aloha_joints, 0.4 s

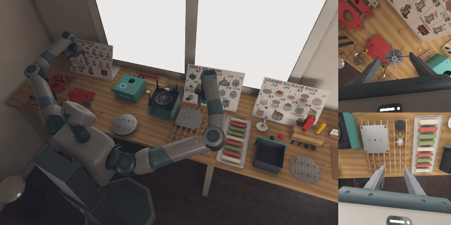R joints 112 53 -93 86 -78 105 -145, 625 -399 318, 0 0 -100, 0 -100 0, 62. L joints 113 65 -104 68 97 -100 67, 605 629 255, 0 0 -100, 89 -45 0, 95. Torso joints 665. Base. Camera -267 -710 1446, 53 34 -78, 50 -87 -4
[1.975, 1.129, -1.823, 1.195, 1.686, -1.737, 1.161, 0.74, 1.947, 0.917, -1.619, 1.506, -1.357, 1.832, -2.531, 0.49, 0.665, 0.000, 0.000, 0.000]

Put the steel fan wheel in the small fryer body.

[1.975, 1.130, -1.823, 1.194, 1.686, -1.737, 1.160, 0.66, 1.947, 0.916, -1.619, 1.508, -1.356, 1.833, -2.529, 0.49, 0.665, 0.025, -0.116, 0.085]
